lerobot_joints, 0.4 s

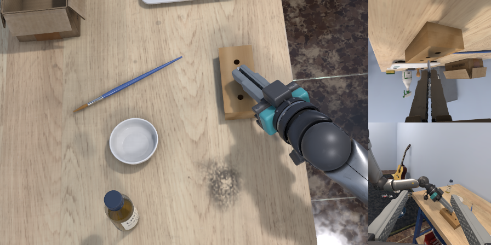R joints 45 32 -18 89 -60 88 -62, 413 -53 307, -15 97 -17, 98 17 10, 80. L joints 7 13 9 103 -142 51 154, 538 230 69, 87 -24 -43, 26 96 0, 4. Torso joints 213. Camera 237 608 1004, 31 -24 -92, -75 -66 -8
{"right_j1.pos": 44.9, "right_j2.pos": 32.3, "right_j3.pos": -17.9, "right_j4.pos": 89.4, "right_j5.pos": -59.7, "right_j6.pos": 88.0, "right_j7.pos": -61.6, "right_grip.pos": 100, "left_j1.pos": 6.8, "left_j2.pos": 13.2, "left_j3.pos": 9.1, "left_j4.pos": 102.5, "left_j5.pos": -142.2, "left_j6.pos": 51.2, "left_j7.pos": 154.0, "left_grip.pos": 5, "t1.pos": 213.2}

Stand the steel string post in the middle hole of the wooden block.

{"right_j1.pos": 44.9, "right_j2.pos": 32.3, "right_j3.pos": -17.9, "right_j4.pos": 89.4, "right_j5.pos": -59.7, "right_j6.pos": 88.0, "right_j7.pos": -61.6, "right_grip.pos": 100, "left_j1.pos": 6.4, "left_j2.pos": 12.9, "left_j3.pos": 8.8, "left_j4.pos": 100.7, "left_j5.pos": -141.5, "left_j6.pos": 49.3, "left_j7.pos": 152.4, "left_grip.pos": 0, "t1.pos": 213.1}
